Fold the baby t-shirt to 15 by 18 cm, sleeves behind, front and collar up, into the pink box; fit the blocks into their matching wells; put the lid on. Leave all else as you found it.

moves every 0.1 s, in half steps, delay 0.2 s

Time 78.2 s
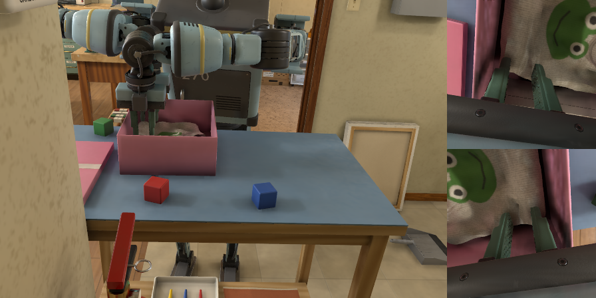C526 R454595491500600491400500495025e378533507 L455595464499600509600500505028e531539476

R500472500500500500505 L504462501500500500507
R500470500 L504460499
R498468498500500500506 L507458497500500500508e501470504
R498468500 L511460498
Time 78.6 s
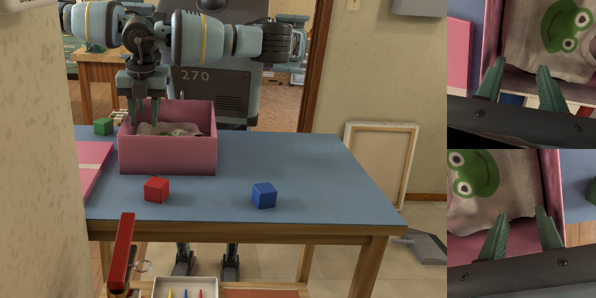C526 R454589491500600491400500495035e378530508 L456587464499600509600500505041e532536477

R498468500500500500506 L513460499500500500506
R498466500e498476510 L515462499498496500500
R496468499500500500507 L517466495496490499505
R496468499 L520468494496488499500
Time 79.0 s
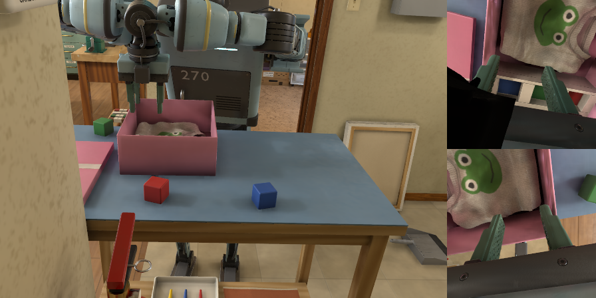C526 R454583491500600491400500495046e378527509 L457579464499600509600500505055e533530477

R494472501502500500507 L522470492496488499505
R492472500504500501500 L526470491496488499500
R487474501506500501506 L531472490498488500505
R484476501506500501500 L531474488498490500500
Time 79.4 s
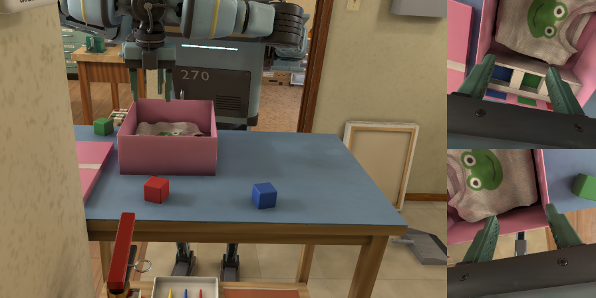C526 R453575491501600492400500495061e377523511 L462571462499600505599500513065e537526477

R481478502504500501505 L531478486496490499504
R479480502504500499500 L531482488496490497500
R479482502504500501505 L531482488498490498503
R479486502504500501500 L529484488498492500500e526484501
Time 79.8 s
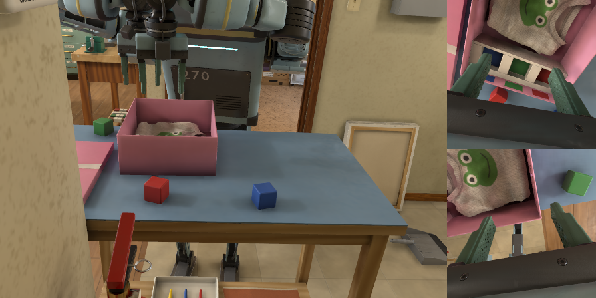C526 R449569491500600495400500495072e376522514 L469565460499600503598500521074e543523477

R482488500504500501503 L529488488498492500503
R484488501504500501500 L527490489498492500500
R485490501 L522492492498494500500
R492494500 L513496495
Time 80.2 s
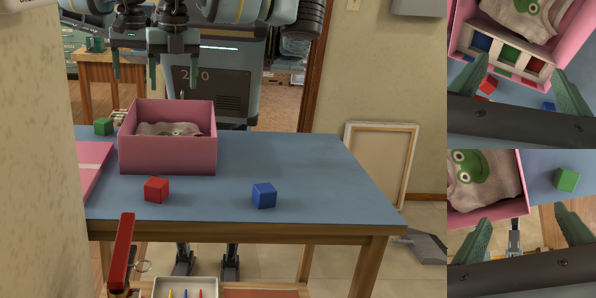C526 R445566492500600499400500495080e373522517 L475562457500600501596500528080e549520477

hold
R500500500 L500500500
hold
R502500500502500500497 L500500500500500500496
R514500501 L498506502500504500500
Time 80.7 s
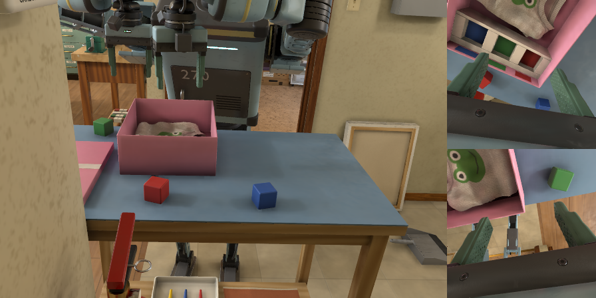C526 R443564492500600499400500495080e372522518 L479561456500600500595500531080e552519477

R528502502500502500495 L496514501500508500494
R536504501 L493520503500510500500
R540506502500500500493 L493522503502510500494
R544510503e532484476 L493526503502512500500
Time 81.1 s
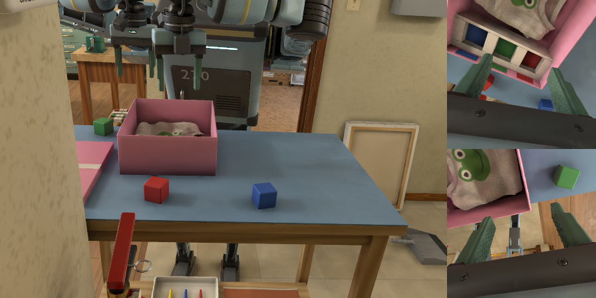C526 R447565492500600500400500496072e374521516 L478563456500600500596500527071e552520476

R548512504500500500493e536486473 L495530503502514500493
R548516504e535494470 L495532505502516500500
R548520504500500498493e537498471 L493534503502516500493
R546522504 L493536503502516500500
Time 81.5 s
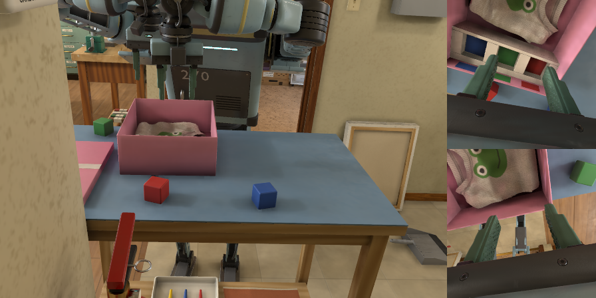C526 R457567493500600500400500496058e381519510 L477569457500600502598500517058e551524475

R544526503 L495538503502516500500
R542532503 L498540502500510500500e501514496
R540538504 L498542500500504500500
R532542505 L498540500
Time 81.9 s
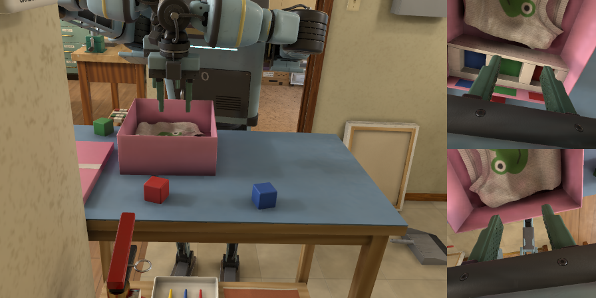C526 R466571493500600500400500496051e390519503 L475576458500600503600500507051e550529474

R520548502 L500542500
R508546502 L500538500
R502546502 L498538502
R500542502 L498534500
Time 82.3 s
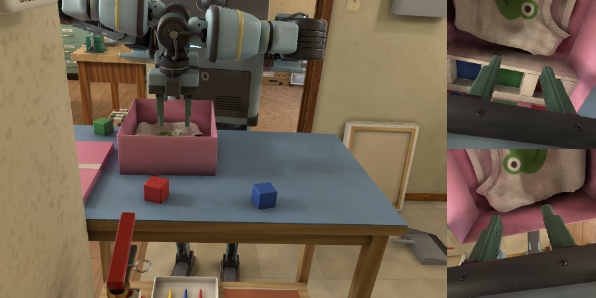C526 R473582494500600500400500496051e396522498 L475586458500600503600500505051e551533473

R500540500 L500532500
R500534498e505512495 L500528500
R500528500 L500524500
R500516502 L500512500
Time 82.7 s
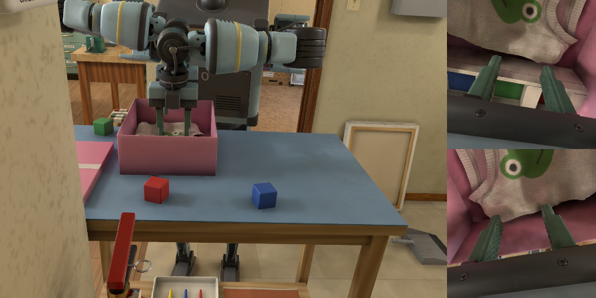C526 R473590494500600500400500496051e397527496 L475592458500600503600500505051e551537472

L500504500
R500500500
hold
hold
hold
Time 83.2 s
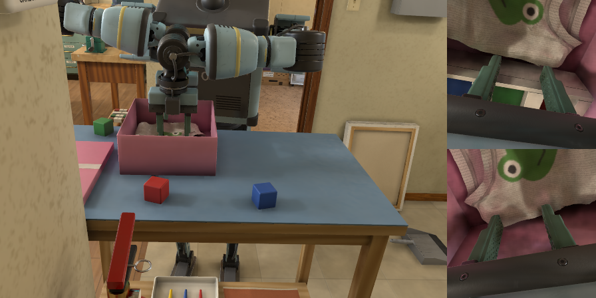C526 R473594494500600500400500496051e397529495 L475596458500600503600500505051e551539472

R500506500 L500506500
R500514500 L500514500
R500520500 L500520500
R500522498 L500522498e500502500
R500524498 L500524498e498504500
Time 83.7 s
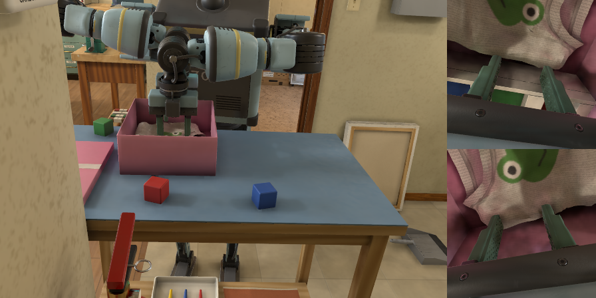C526 R473596494500600500400500496051e397529495 L475598458500600503600500505051e551540472

R500524500 L500522500
R500520500 L500522500500500500497
R500516500 L500516498
L500508500
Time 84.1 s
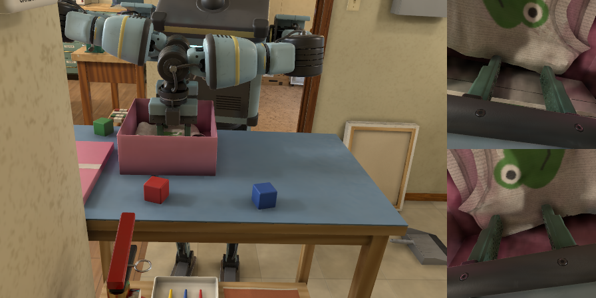C526 R473602494500600500400500496051e398532494 L475603458500600503600500505050e551542472

hold
hold
hold
L500502500500500500503
hold
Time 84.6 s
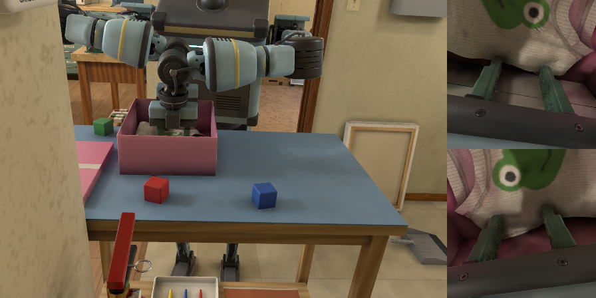C526 R473603494500600500400500496051e398534494 L475604457500600503600500505048e551543472

hold
L500500500500500500497
hold
R500502500
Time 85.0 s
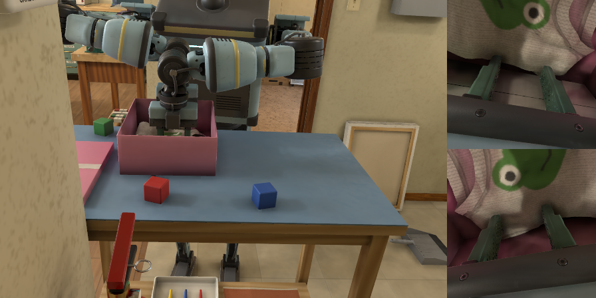C526 R473603494500600500400500496051e398534494 L475604457500600503600500505051e551543472

R500504500 L500504500
R500506500
hold
L500502500500500500503
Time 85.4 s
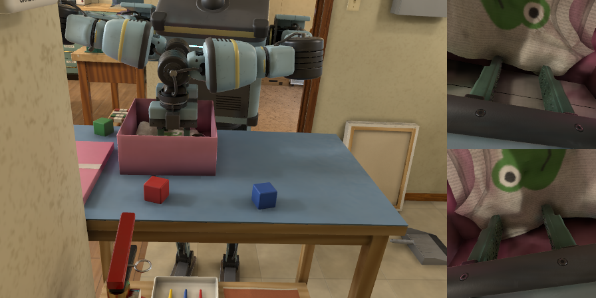C526 R473603494500600500400500496051e398534494 L475605457500600503600500505048e551543472

hold
L500502500500500500497
hold
hold
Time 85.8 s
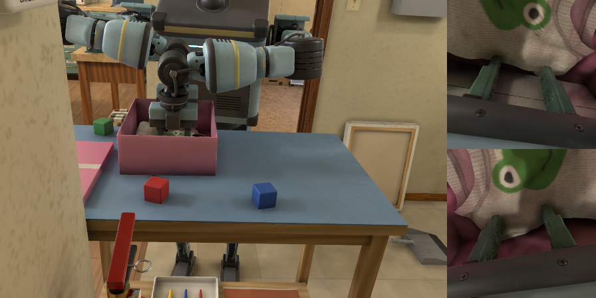C526 R473604494500600500400500496051e398534494 L475605457500600503600500505051e551543472

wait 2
R500502500 L500502500
R500504500 L500504500
L500504500500500500503
R500504500
hold
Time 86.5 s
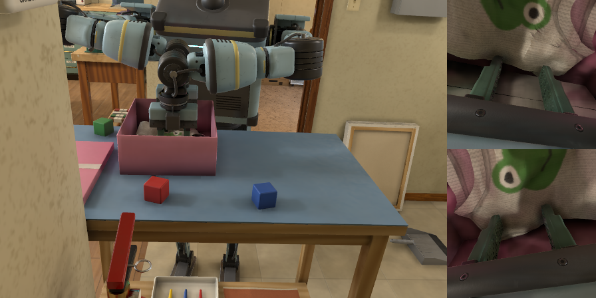C526 R473604494500600500400500496051e398534494 L475605457500600503600500505048e551543472

L500502498500500500497
hold
hold
hold
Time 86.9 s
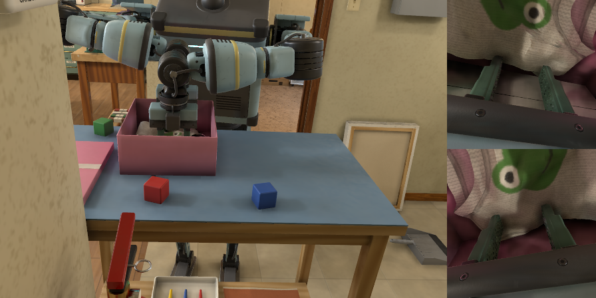C526 R473604494500600500400500496051e398534494 L475605457500600503600500505048e551543472

R500502498 L500502502
R501502496 L499502504502500500500
R501502494498500500500 L499502504502500500503
R500502492 L499502506502500500500
R500502492496500499500 L500502508504500499500
R500502492 L500502508
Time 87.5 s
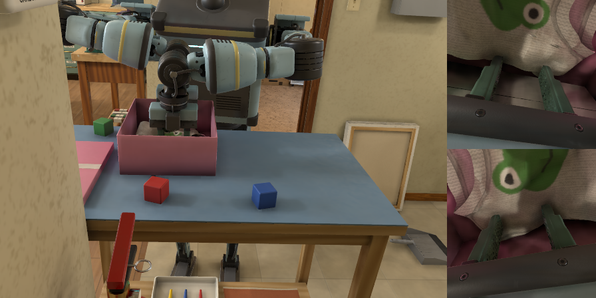C526 R473604493500600500400500496051e398534494 L475605458500600504600500505050e551544472

R500502490496500499500 L498502508504500501497
R500502490496500499500 L498502508504500501500
R500502490496500499500 L500502508504500501500
R500502490496500501500 L500502508504500499500
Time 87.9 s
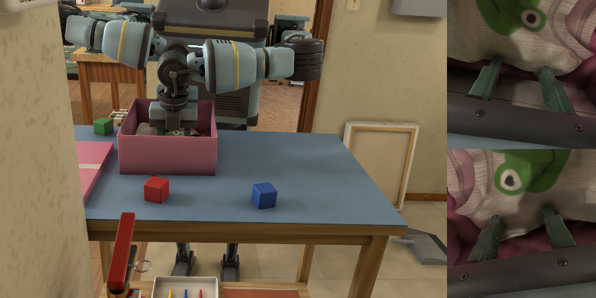C526 R473604492500600498400500495051e398534494 L475605460500600506600500505048e551544472

R500502490496500501500 L500502508504500499500
R500502490496500499500 L498502508
R500502490496500499500 L499502506504500501503
R502502492496500499500 L499500506
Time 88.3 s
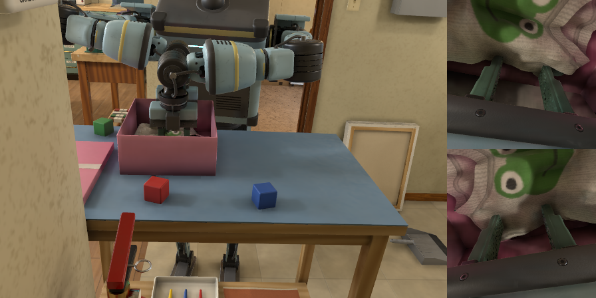C526 R473604490500600495400500495051e398534494 L475605461500600509600499505048e551545472

R502502492496500499500 L501500504502500500500
L501502504502500500500
R499502494 L500502502
hold
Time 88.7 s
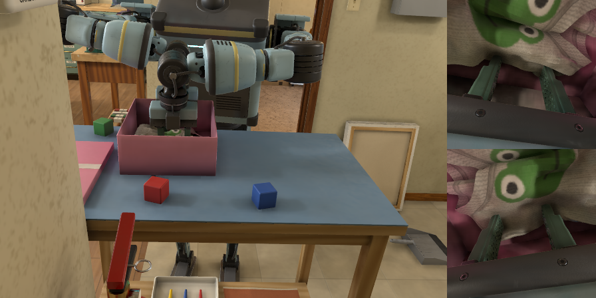C526 R473604489500600493400500495051e398534494 L475605462500599511600500505050e551545472

hold
R500502498
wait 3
R500492498 L500492500
R500482500 L500482500
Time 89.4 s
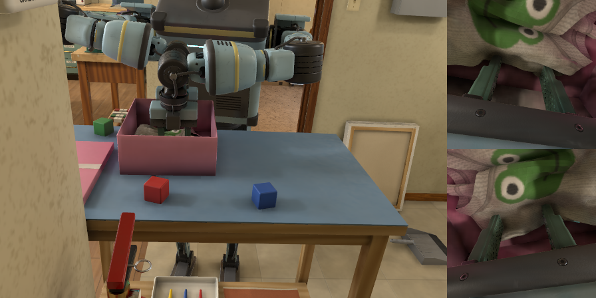C526 R473604488500600492400500495051e398534494 L475605463500599512600500505050e551545472

R500474500e499476506 L500476500
R500470500e501474506 L500474498498500500497
R500466502 L500470498
R500462502 L500466498498500500504
